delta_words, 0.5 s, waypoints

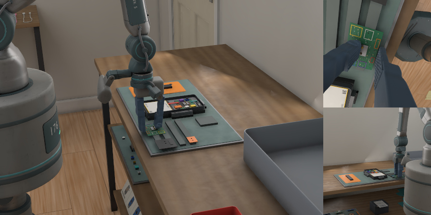R -76 676 1465, 0 100 -1, -97 -1 -25, 30. Base. Camera 706, -1 39 92, 100 4 0

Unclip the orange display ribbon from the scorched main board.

R right 13 up 27 away 25 tipnear 3 cw 14 tipright 3 close 9 B500500500
